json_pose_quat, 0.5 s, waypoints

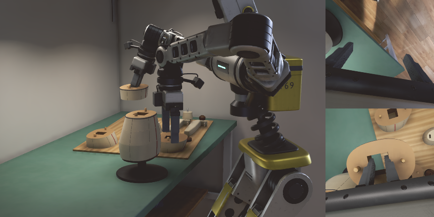R 361 -255 249, 33 -19 -92, -48 -88 0, 22. L 320 200 199, 0 0 -100, 0 100 0, 110. Base. Camera 566 1414 524, -18 -96 -20, -98 18 0
{"right": {"position": [0.361, -0.255, 0.249], "rotation": [0.050, 0.951, -0.242, 0.187], "gripper": 0.022}, "left": {"position": [0.320, 0.200, 0.199], "rotation": [0.000, 0.000, 1.000, 0.000], "gripper": 0.110}, "base": [0.000, 0.000, 0.000]}

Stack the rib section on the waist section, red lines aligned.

{"right": {"position": [0.364, -0.131, 0.256], "rotation": [0.052, 0.946, -0.263, 0.183], "gripper": 0.028}}
